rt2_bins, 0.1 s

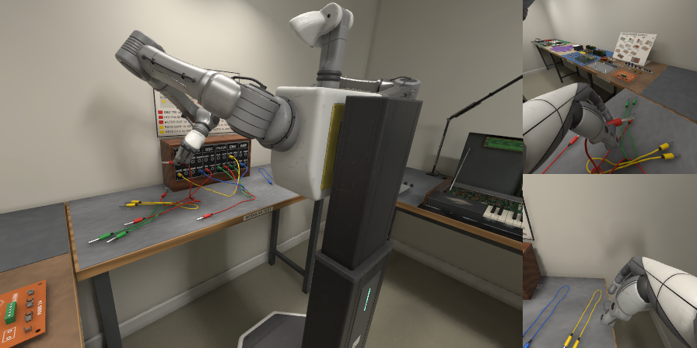R 502 -481 334, 12 23 -97, 88 -47 0, 5, tips 17 35 122, 18 67 124, 7 46 80, -11 43 71. L 498 267 191, 28 46 -84, 86 -50 1, 0, tips 18 -39 122, 19 -61 123, 7 -48 68, -11 -46 60. Base. Camera -348 585 451, 71 -63 -32, -65 -76 6

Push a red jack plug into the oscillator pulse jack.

0 128 128 128 128 128 128 241 128 128 128 128 128 128 128 128 128 128 128 128 127 112 131 128 128 109 254 128 128 128 128 128 128 128 128 128 128 128 128 128 128 128
